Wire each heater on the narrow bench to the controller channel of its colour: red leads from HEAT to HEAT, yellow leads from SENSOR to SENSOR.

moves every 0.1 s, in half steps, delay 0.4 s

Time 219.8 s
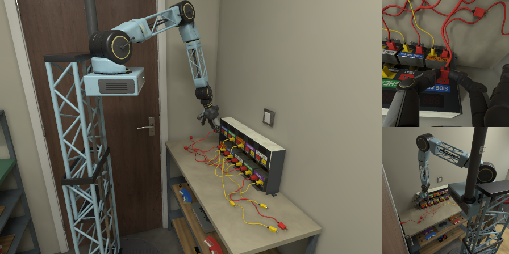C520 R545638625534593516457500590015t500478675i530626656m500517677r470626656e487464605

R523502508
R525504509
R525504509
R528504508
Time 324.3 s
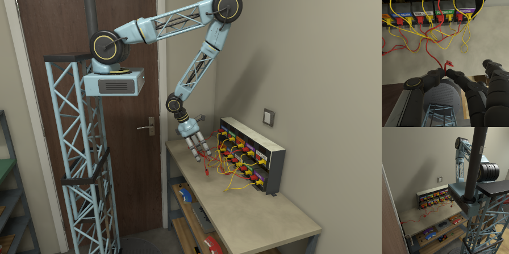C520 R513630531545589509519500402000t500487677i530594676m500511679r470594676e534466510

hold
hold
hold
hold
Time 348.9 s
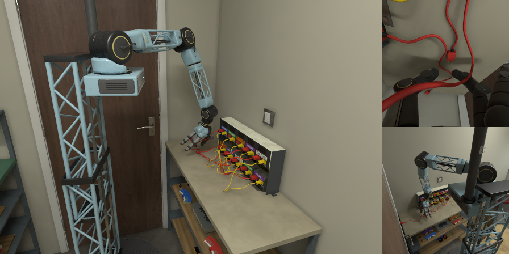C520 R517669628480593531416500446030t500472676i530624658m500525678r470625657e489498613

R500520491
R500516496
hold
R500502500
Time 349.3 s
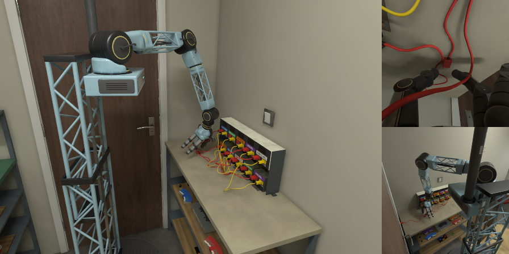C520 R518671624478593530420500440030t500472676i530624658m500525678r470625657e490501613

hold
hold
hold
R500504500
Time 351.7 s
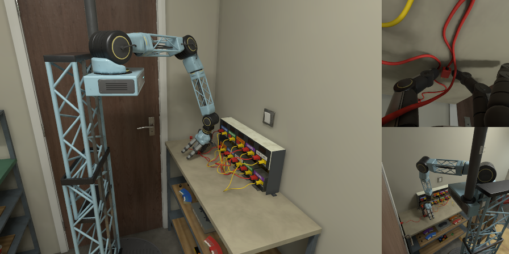C520 R518679623477593530421500438027t500474676i530623658m500524678r470625657e492507612

Rt500516494i500497502m500476490r500495504
Rt500522491i500494505m500468485r500492507
Rt500517493i500492506m500476489r500492507
Rt500511496i500493505m500485494r500492506
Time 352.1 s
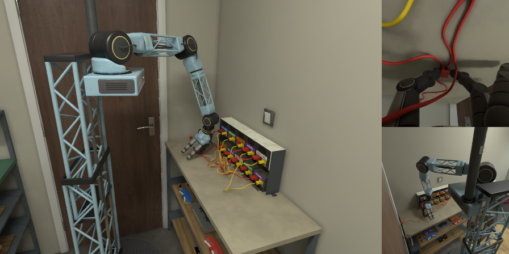C520 R518679623477593530421500438020t500477676i530623659m500520678r470625657e492507612

R500502500t500510497i500495503r500492506
Ri500499501m500486495r500492506
Rt500512496m500483493r500492505
Rt500514495m500479492r500495503
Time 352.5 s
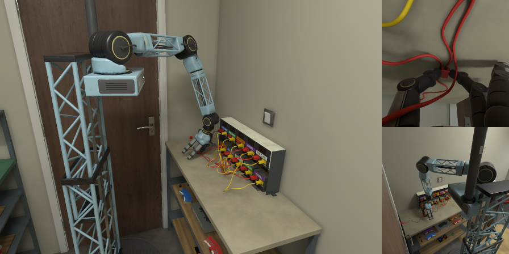C520 R518679623477593530421500438016t500479676i530612668m500518677r470617664e492507612

Rt500516494m500477490r500498501
Rt500517493m500474489r500497502
Rt500518493i500505497m500473488r500506496
Ri500512491r500512491
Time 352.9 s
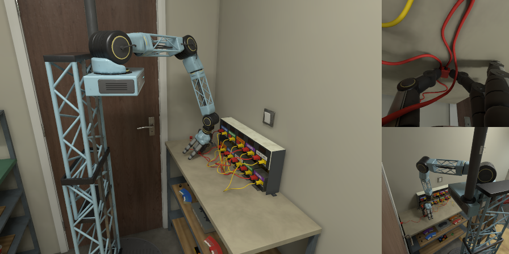C520 R518679623477593529421500438016t500479676i530607671m500518678r470609670e491507612

Ri500513490r500512492
Ri500511491r500512491
Ri500504496r500511490
Ri500501500
Ri500497503r500505495
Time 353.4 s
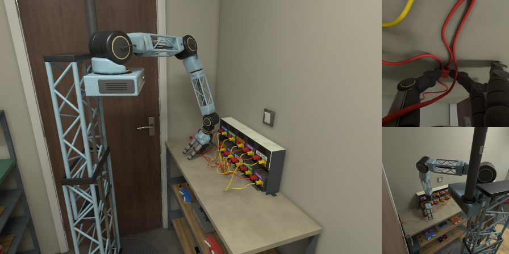C520 R518679623477593530421500438016t500479676i530611668m500518677r470610669e491507612

Ri500495505
hold
hold
R493498496
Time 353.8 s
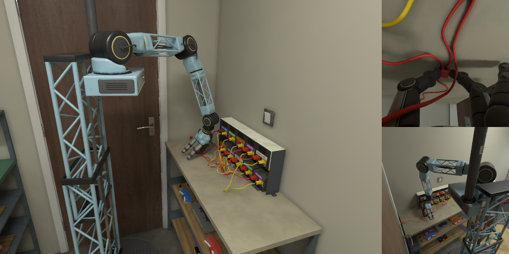C520 R518679623477593530421500438016t500479676i530620661m500518677r470622660e492507612

R485494494
R478488491
R472484485
R466484482500504500500
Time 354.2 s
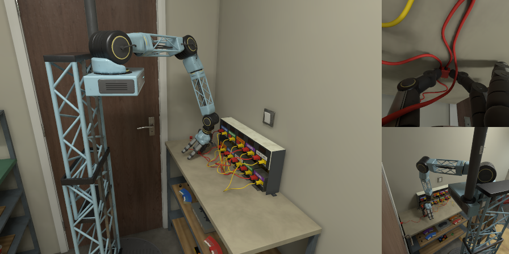C520 R518679623477593530421500438016t500479676i530614666m500518677r470623659e491507612

R466488480500512500500
R465490477499518502500
R467490476499524502500
R468492474500530500500
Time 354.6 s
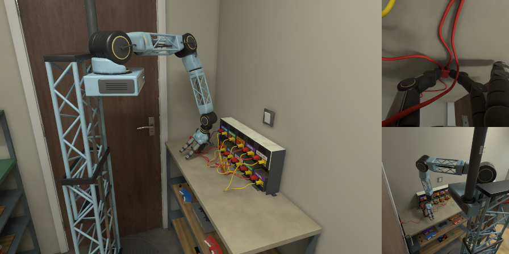C520 R513677620477593530421500438016t500479676i530613667m500518677r470623659e491504612

R468494472500536500500
R470494471502538501500
R473494470502538501500
R474496468500536500500
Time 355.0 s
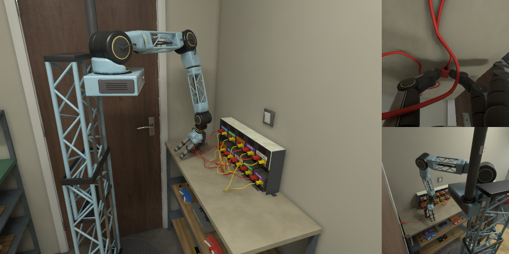C520 R505674615482593532412500452016t500479676i530613667m500518677r470623659e491499612

R474494468500536500500
R476496465500538500500
R481496463500538500500
R485496460500536500500
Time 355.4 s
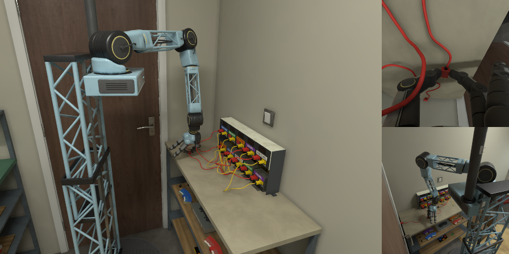C520 R499673609492593537402500478016t500479676i530613667m500518677r470623659e490498612

R488496462500536500500
R491496461500538500500
R496496461500538500500
R498496461500538500500
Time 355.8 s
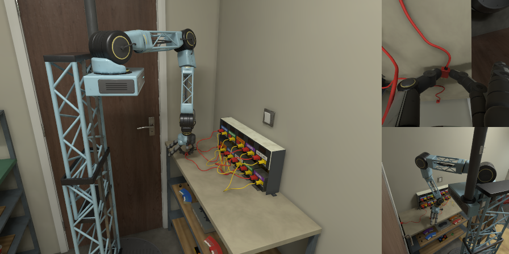C520 R495672601502593537400500507016t500479676i530613667m500518677r470623659e490499613

R503496461500536500500
R507494461500536500500
R512492464500538500500
R515492467500538500500
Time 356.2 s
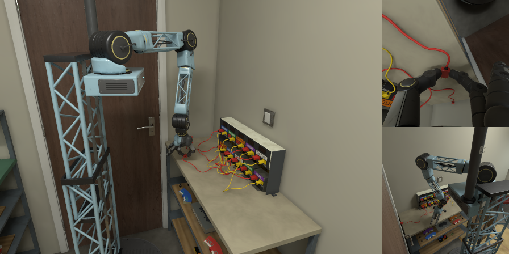C520 R494671593513593535406500534016t500479676i530613667m500518677r470623659e492500611

R519492469498538499500
R520490470498538499500
R523486474500536500500
R526484477500536500500
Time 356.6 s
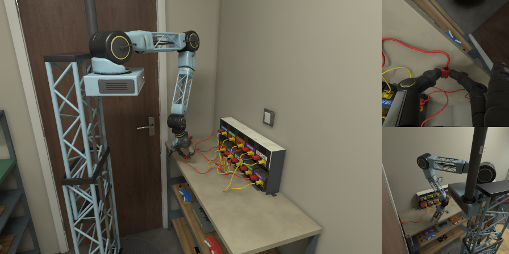C520 R496669584522593530420500560016t500479676i530613667m500518677r470623659e496500608

R528482481500536500500
R529480484500528500500
R532474487500518500500
R537456486
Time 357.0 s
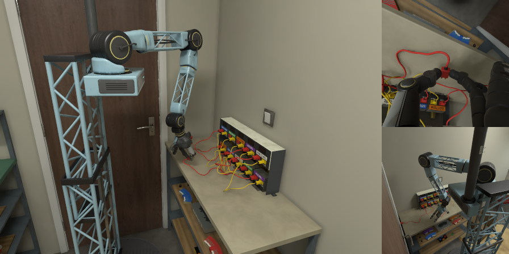C520 R501667578530593523440500580016t500479676i530613667m500518677r470623659e500496604

R536438483
R508424484
R477418488
R466418509
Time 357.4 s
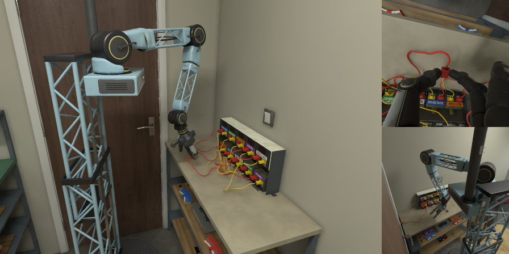C520 R508662575533593517455500589016t500479676i530613667m500518677r470623659e504488599

R477424531
R518444548
R561466555
R587482553
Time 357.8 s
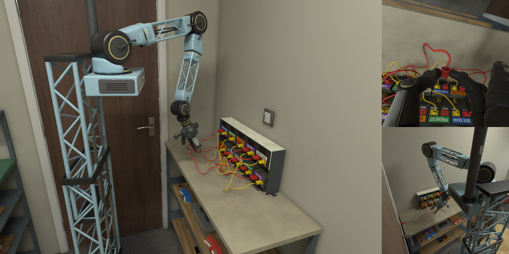C520 R508645572533593517455500589016t500479676i530613667m500518677r470623659e500470597

R595488548e513472471
R595496543e520486470
R594500541e523498474
R588506535e522504480
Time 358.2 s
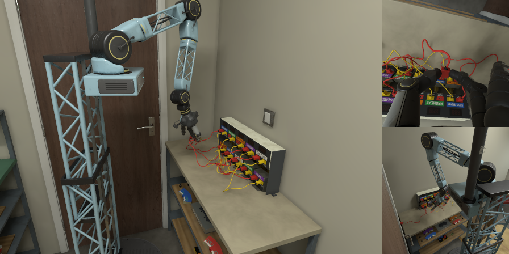C520 R514635583533593517455500589016t500479676i530613667m500518677r470623658e495457595

R577508530e523510483
R560510523e522516484
R547510518e520516488
R532510512e514514494
